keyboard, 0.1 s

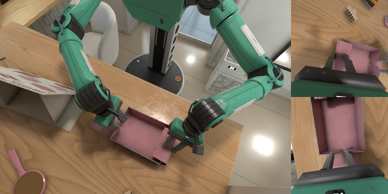R -96 641 222, 27 96 -2, -38 9 -92, 37. L 102 634 117, -43 84 -32, -86 -28 42, 34. Base. Camera 707, 1 89 46, 100 -2 0

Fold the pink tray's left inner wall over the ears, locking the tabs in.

R> z3 L> a5 f1 k1 l2
